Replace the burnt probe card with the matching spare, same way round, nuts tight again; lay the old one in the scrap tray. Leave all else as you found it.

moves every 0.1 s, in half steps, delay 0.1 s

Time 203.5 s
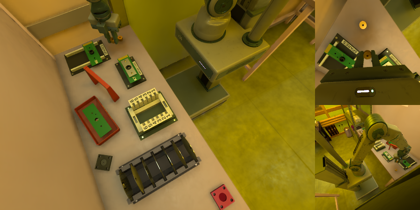C568 R446630379500600500599500490022e510512398

R526500460500396500500
R526500457501394498500
R526500457501394498500
R526502460500394500500
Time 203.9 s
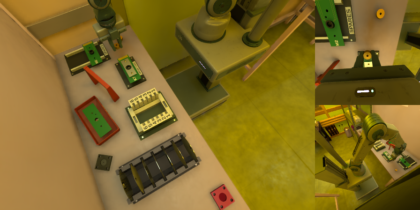C568 R452630370500600500579500562022e510512400

R526504460500396500500
R525504461501404498500
R521506466501416498500
R515512476498440499500
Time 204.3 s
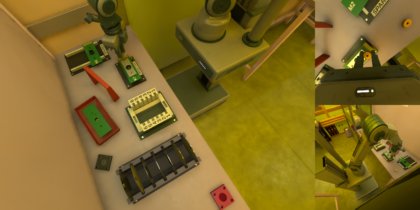C568 R458631362500600500516500599022e510512401

R508514486498466499500
R503510495500484500500
hold
hold
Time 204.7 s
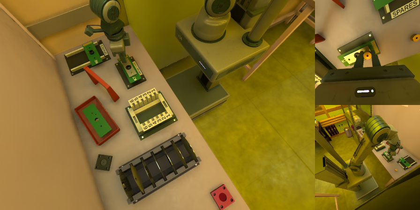C568 R460633358501600499485501599022e507514402

hold
R500504500
R502508501
R502510501
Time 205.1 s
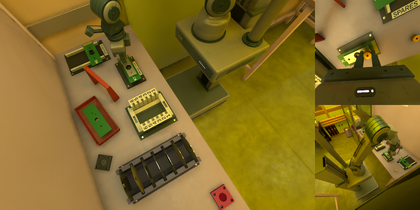C568 R460634358501600499485501599022e507514402

R500508500
R500508500
R500506500
hold
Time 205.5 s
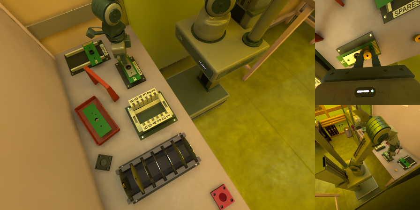C568 R460635358501600499485501599022e506514402

hold
R500506500500546500500
R500506500500594500500
R500506500500614500500
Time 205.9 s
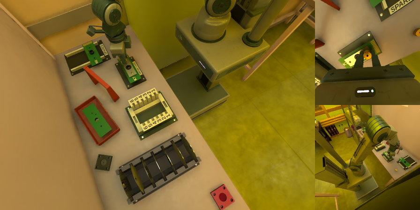C568 R460635358501600499506501600022e507514401

R500506500500616500500
R500506500500618500500
R500506500500618500500
R500506500499618502500
